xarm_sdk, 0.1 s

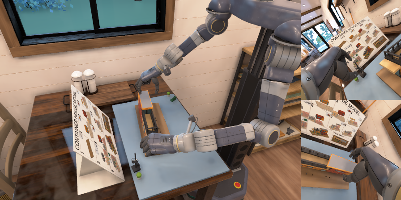R 485 -113 213, -2 -3 -100, 93 -37 0, 68, tips 15 5 125, 24 88 126, 6 88 125, -10 40 66, -21 39 60. L 585 198 163, 30 -35 -88, -83 35 -43, 28, tips 15 -17 124, 15 -75 126, 6 -43 74, -10 -40 66, -22 -39 60. Base. Camera 750 673 787, -26 -75 -61, -95 33 1
right.set_servo_cartesian([484.6, -113.1, 212.6, -179.8, 1.9, 68.4])
right.set_gripper_position(599)
right.move_thumb(15.1, 5.4, 124.5)
right.move_index(23.5, 87.8, 125.6)
right.move_middle(6.1, 88.3, 125.4)
right.move_ring(-9.8, 39.9, 66.0)
right.move_little(-21.2, 38.9, 59.8)
left.set_servo_cartesian([585.3, 198.2, 163.4, -154.3, -10.9, -118.2])
left.set_gripper_position(244)
left.move_thumb(15.2, -16.8, 124.4)
left.move_index(15.4, -75.5, 125.7)
left.move_middle(6.1, -43.3, 74.3)
left.move_ring(-10.1, -40.4, 66.1)
left.move_little(-21.7, -38.7, 59.9)
base.move(0.0, 0.0, 0.0)

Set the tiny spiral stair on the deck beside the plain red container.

right.set_servo_cartesian([484.7, -113.0, 212.6, -179.8, 1.9, 68.4])
right.set_gripper_position(598)
right.move_thumb(15.0, 5.7, 124.6)
right.move_index(23.5, 88.0, 125.6)
right.move_middle(6.0, 88.7, 125.4)
right.move_ring(-9.8, 39.9, 65.8)
right.move_little(-20.9, 38.8, 59.8)
left.set_servo_cartesian([599.1, 207.9, 156.4, -158.5, -14.7, -109.8])
left.set_gripper_position(210)
left.move_thumb(15.2, -18.8, 124.4)
left.move_index(15.4, -74.5, 125.7)
left.move_middle(6.1, -44.3, 74.3)
left.move_ring(-10.1, -39.4, 66.1)
left.move_little(-20.7, -38.7, 59.9)
base.move(0.0, -0.2, 0.0)
